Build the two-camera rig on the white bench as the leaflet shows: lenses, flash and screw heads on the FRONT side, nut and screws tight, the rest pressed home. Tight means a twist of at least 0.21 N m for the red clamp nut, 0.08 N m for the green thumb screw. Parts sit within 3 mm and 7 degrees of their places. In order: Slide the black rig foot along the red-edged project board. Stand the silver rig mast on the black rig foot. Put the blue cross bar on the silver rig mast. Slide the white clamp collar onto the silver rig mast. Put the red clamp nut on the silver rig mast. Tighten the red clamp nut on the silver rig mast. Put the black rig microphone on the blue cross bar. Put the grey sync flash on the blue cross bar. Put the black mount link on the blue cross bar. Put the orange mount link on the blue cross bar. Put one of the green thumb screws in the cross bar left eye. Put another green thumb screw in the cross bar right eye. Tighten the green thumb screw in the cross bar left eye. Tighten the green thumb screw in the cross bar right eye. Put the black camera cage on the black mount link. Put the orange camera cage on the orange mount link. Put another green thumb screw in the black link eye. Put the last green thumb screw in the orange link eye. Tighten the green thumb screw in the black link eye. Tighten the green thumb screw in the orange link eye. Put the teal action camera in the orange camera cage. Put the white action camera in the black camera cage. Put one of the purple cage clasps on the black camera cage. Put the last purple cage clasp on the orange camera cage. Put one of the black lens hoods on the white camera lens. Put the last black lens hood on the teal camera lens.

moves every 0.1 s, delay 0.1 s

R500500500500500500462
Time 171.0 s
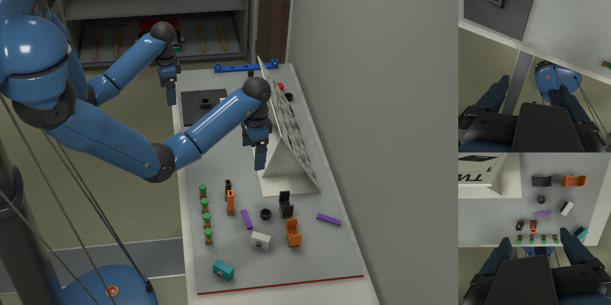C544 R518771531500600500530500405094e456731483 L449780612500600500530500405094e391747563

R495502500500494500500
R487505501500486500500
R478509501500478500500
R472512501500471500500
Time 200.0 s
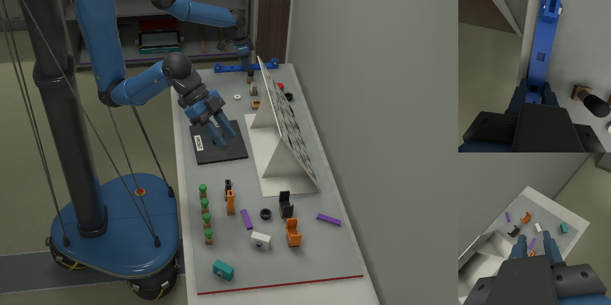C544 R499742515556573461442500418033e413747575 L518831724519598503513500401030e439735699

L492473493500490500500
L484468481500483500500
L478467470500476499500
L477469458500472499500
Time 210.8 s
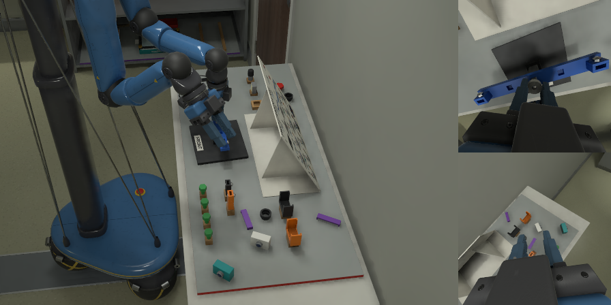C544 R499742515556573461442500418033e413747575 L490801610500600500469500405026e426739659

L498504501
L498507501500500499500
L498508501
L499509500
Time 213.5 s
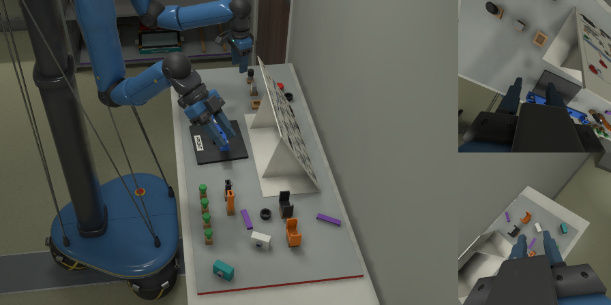C544 R499742515556573461442500418033e413747575 L511780657500600500550500413047e432740674

L538479549500481500500
L543479546500484500500
L547480540501489500500
L551481533
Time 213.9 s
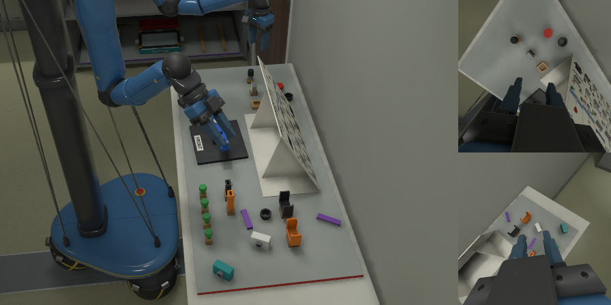C544 R499742515556573461442500418033e413747575 L529771679500600499571500429047e447731681

L548486524
L539493514500500499500
L524498505
L509499500
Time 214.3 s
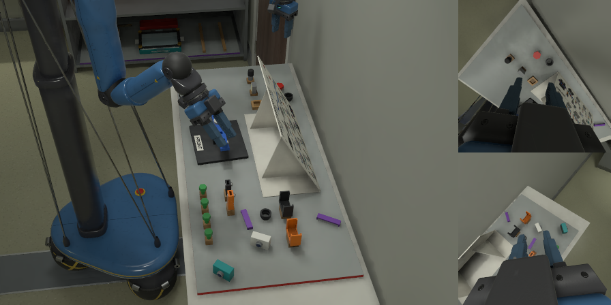C544 R499742515556573461442500418033e413747575 L549767688499600500573500431047e466714685

L500500499
hold
hold
hold
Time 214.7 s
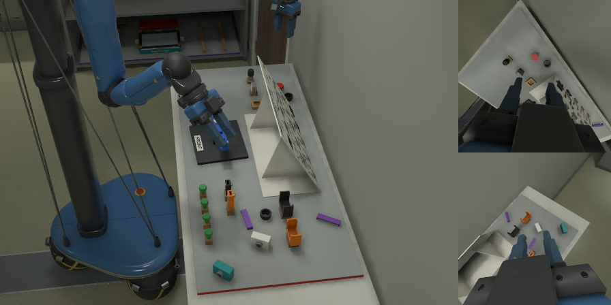C544 R499742515556573461442500418033e413747575 L550767688500600500573500431047e469711686

hold
L497500499
hold
hold
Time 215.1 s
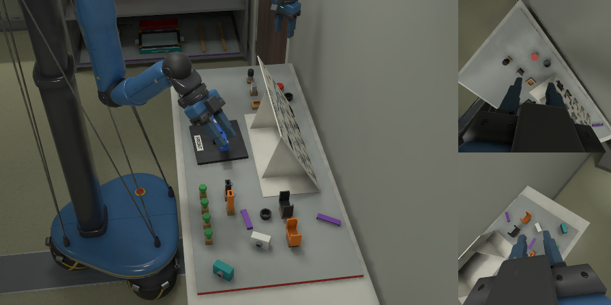C544 R499742515556573461442500418033e413747575 L550767688500600500572500431047e468711685

hold
R498501500 L498501500
R499505500e503505498 L498504500e505498500
R499511500e504511498 L498510500e505504500
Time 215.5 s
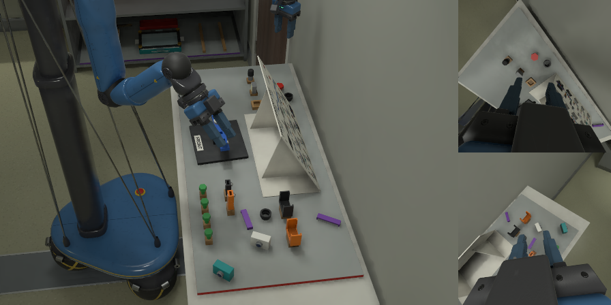C544 R499743515556573461442500418033e413747575 L550767688500600500572500431047e468711685

R499516499e504517497 L498515500e505510500
R499520499e503520498 L498519500e505513500
R499524500e501521499 L498524500e505514500
R499527500e500521500 L498527500e505514500
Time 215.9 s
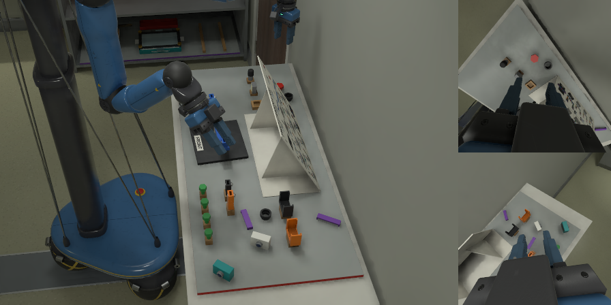C544 R499751515556573461442500418033e413754575 L550775688500600500572500431047e468718685

R499524500e502521499 L498523500e505514500
R498520500e503521498 L498519500e505514500
R498519500e504520498 L498518499e505514500
R499520499e503520498 L498520499e505514500
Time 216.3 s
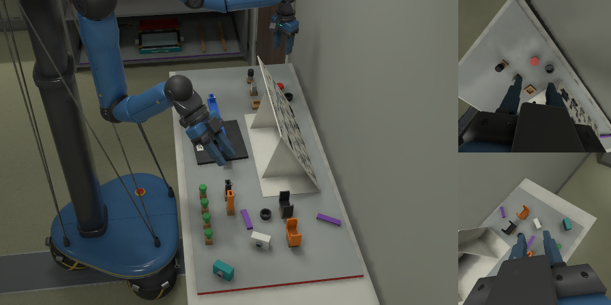C544 R499761515556573461442500418033e412764576 L550786688500600500572500431047e468727685

R499521499e503520498 L498520500e505513500
R499520500e503520498 L498519500e505514500
R498520500e503520498 L498519500e505514500
R498520500e503520498 L497520500e505514500
